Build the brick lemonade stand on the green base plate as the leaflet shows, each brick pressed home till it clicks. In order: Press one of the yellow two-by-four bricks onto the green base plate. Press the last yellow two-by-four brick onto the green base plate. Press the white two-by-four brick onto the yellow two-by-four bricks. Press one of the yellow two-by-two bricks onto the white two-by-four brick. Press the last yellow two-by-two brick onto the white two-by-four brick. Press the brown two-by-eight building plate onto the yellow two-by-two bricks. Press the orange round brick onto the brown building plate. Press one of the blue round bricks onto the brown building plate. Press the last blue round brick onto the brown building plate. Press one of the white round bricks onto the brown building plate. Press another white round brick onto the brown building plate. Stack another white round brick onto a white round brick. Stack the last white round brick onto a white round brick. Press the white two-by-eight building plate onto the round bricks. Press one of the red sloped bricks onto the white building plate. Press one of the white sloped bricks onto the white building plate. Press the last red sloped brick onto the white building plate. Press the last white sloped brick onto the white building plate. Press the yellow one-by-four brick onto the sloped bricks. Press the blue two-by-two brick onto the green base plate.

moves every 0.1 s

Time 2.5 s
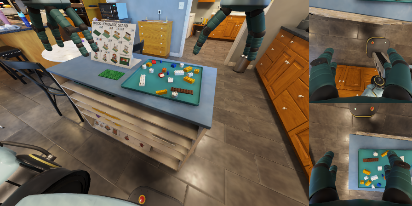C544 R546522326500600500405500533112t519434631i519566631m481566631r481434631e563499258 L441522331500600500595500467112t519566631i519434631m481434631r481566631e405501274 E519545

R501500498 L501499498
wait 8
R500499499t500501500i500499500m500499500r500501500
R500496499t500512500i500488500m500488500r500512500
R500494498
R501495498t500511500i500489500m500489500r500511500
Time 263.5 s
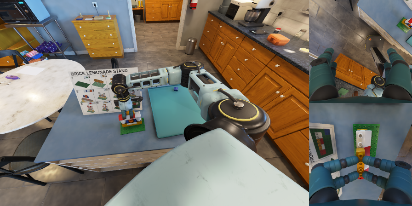C552 R463629333498600497519497402007t519488608i519512608m481512609r481488608e540567342 L383519232500600500575500566112t519566631i519434631m481434631r481566631e416499171 E459552

R503493500500501500500t500489500i500511500m500512500r500489500
R507485502502504499500t500491501i500509501m500510500
R513479508503510498500i500507501
R526481522503521498500
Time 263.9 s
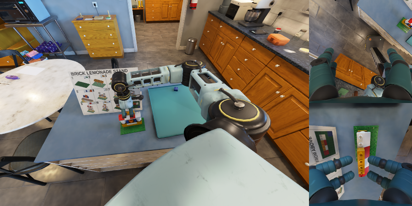C552 R464625334499600499515499401027t519478608i519521609m481522609r481479609e541566342 L384519232500600500575500566112t519566631i519434631m481434631r481566631e416499171 E459552

R541489536501532498500
R554499546500538499500
R561507551500540499500
R563512553500539500500
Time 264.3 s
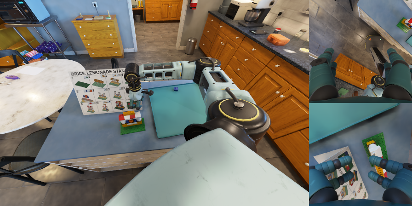C552 R479623347500600500477499403029t519477609i519523609m481523609r481478609e556563341 L384519232500600500575500566112t519566631i519434631m481434631r481566631e416499171 E459552

R562515554500538500500
R562517553500537499500
R561518553500537499500
R561520553501536499500
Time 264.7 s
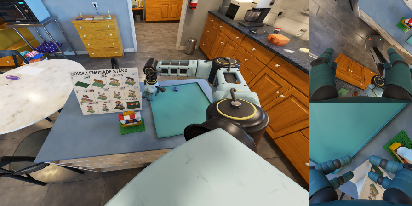C552 R499629364500600499439499421029t519477609i519523609m481523609r481478609e569561337 L384519232500600500575500566112t519566631i519434631m481434631r481566631e415499171 E459552

R561521553501536499500
R562522552501536499500
R561523552501536500500e508498496
R561524551501537500500
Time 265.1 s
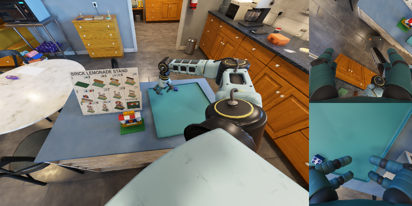C552 R519636382500600499412499452029t519477609i519523609m481523609r481478609e575560334 L384519232500600500575500566112t519566631i519434631m481434631r481566631e415499171 E459552

R560525551501537499500
R557525548501537499500
R552525545501536499500
R542523536502532499500
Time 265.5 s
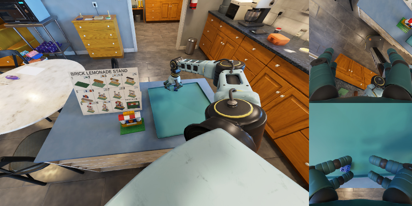C552 R538645398500600498400499493029t519477609i519523609m481523609r481478609e572563335 L384519232500600500575500566112t519566631i519434631m481434631r481566631e415499171 E459552

R530520526502526499500
R517513514502516499500
R508507506
hold
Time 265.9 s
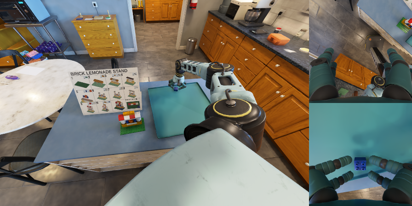C552 R546650405500600499401500516029t519477609i519523609m481523609r481478609e566567337 L384519232500600500575500566112t519566631i519434631m481434631r481566631e415499171 E459552

hold
R499499499500500500500
hold
hold
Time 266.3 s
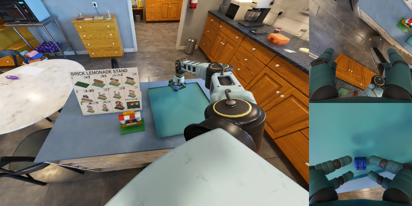C552 R546650405500600500401500516029t519477609i519523609m481523609r481478609e566567337 L384519232500600500575500566112t519566631i519434631m481434631r481566631e415499171 E459552

hold
R500502499
R500506499
R500511499501499500500
R500514498
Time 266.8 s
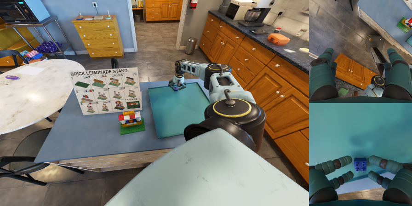C552 R546652406500600500401500516029t519477609i519523609m481523609r481478609e565568337 L384519232500600500575500566112t519566631i519434631m481434631r481566631e415499171 E459552

R500514498
R501512498
R500507499
R500503499
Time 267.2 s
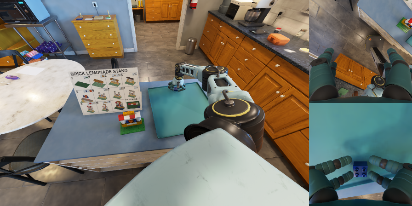C552 R546656405500600500401500515029t519477609i519523609m481523609r481478609e563570337 L384519232500600500575500566112t519566631i519434631m481434631r481566631e415499171 E459552

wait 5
R500499498
hold
hold
hold
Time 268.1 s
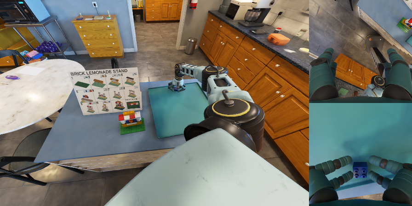C552 R546657405500600500401500515029t519477609i519523609m481523609r481478609e563570337 L384519232500600500575500566112t519566631i519434631m481434631r481566631e415499171 E459552

Rt500505500i500495500m500495500r500504500
R500500499
Ri500495500r500504500
Rt500505500i500495500m500495500r500504500
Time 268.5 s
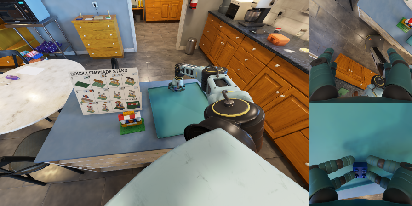C552 R546657405500600500401500515020t519482609i519518609m481519609r481481608e563570337 L384519232500600500575500566112t519566631i519434631m481434631r481566631e415499171 E459552

Rt500505500i500495500m500495500r500504500
Rt500501500i500499500m500499500r500500501
Rt500499499i500499498m500498498r500503498
Rt500500498i500497497m500495496r500506496
Rt500503497i500494495m500492494r500508494
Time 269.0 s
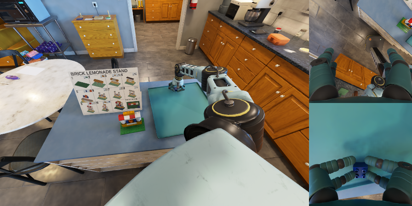C552 R546657405500600500401500515014t519485607i519514607m481518609r481482609e563570337 L384519232500600500575500566112t519566631i519434631m481434631r481566631e415499171 E459552

Rm500492495r500508495
Ri500496498
Rt500501500i500499500
hold
R500498498
R500489497
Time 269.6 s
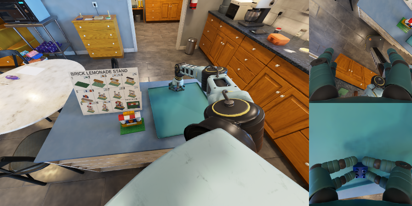C552 R546657405500600500401500515006t519487606i519510605m481518609r481482609e563570337 L384519232500600500575500566112t519566631i519434631m481434631r481566631e415499171 E459552

R500478494
R500465482
R500458468
R500456457499500500500
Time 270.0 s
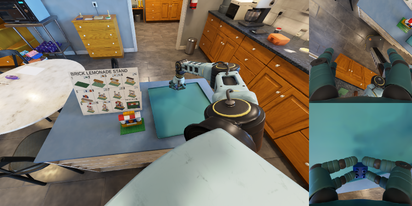C552 R546648401500600501401500515006t519487606i519510605m481518609r481482609e573564334 L384519232500600500575500566112t519566631i519434631m481434631r481566631e415499171 E459552

R499458454
R499465459
R499474467
R499484479
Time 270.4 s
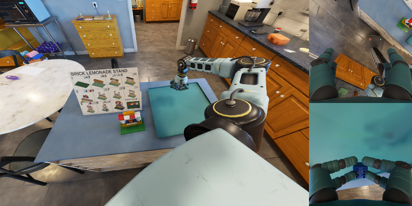C552 R545636388500600501401500515006t519487606i519510605m481518609r481482609e585555328 L383519232500600500575500566112t519566631i519434631m481434631r481566631e415499171 E459552

hold
R500497495
hold
R500499498
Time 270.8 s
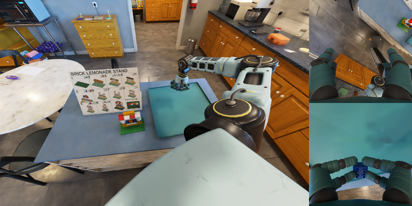C552 R545634385500600500401500515006t519487606i519510605m481518609r481482609e587554326 L383519232500600500575500566112t519566631i519434631m481434631r481566631e415499171 E459552

hold
B501502500
B503509500
B506519499
B509531499
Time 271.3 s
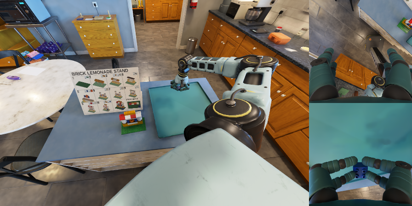C552 R544635385500600499401500515006t519487606i519510605m481518609r481482609e585554326 L383519232500600500575501566112t519566631i519434631m481434631r481566631e413499170 E459552

B513541499
B516550499
B518556499
B519561499
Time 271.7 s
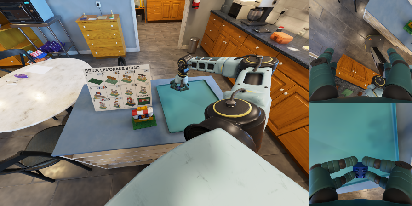C552 R544634385500600500401500515006t519487606i519510605m481518609r481482609e586554327 L383519231500600500575500566112t519566631i519434631m481434631r481566631e415499171 E459552

B520564499
B521565499
B521563499
B519560499
